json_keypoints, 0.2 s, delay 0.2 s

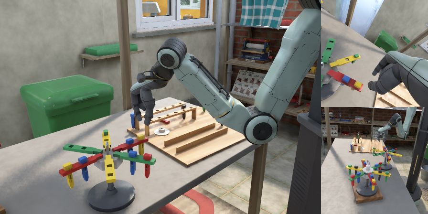R 217 488 215, 0 2 -100, 87 49 1, 11, tips 19 35 149, 21 78 150, 8 52 89, -13 49 80. Base. Camera -681 539 582, 93 -11 -34, -13 -99 -2
{"arm": {"points": [216.8, 486.1, 334.9, 203.3, 480.3, 214.8, 230.4, 495.6, 215.0], "thumb": [19.5, 34.6, 148.7], "index": [20.7, 77.5, 150.1], "middle": [7.8, 52.1, 89.4], "ring": [-13.4, 48.6, 79.8]}, "base": [0.0, 0.0, 0.000]}

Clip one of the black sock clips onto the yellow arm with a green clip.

{"arm": {"points": [281.1, 412.6, 323.4, 268.4, 406.8, 203.3, 295.9, 420.6, 203.6], "thumb": [19.4, 34.7, 148.7], "index": [19.9, 77.7, 150.4], "middle": [7.4, 52.5, 88.9], "ring": [-13.4, 48.3, 79.1]}}
